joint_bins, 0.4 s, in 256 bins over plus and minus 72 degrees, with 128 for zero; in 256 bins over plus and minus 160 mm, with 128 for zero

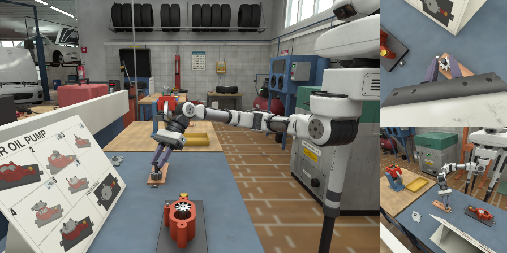R joints 72 80 -80 107 100 -63 156, 784 -38 69, 39 55 -74, 82 -57 0, 26. Torso joints 535. Base. Camera 605 741 383, 8 -97 -23, -100 -8 0

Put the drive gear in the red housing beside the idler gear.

128 128 127 128 128 129 128 61 129 128 128 128
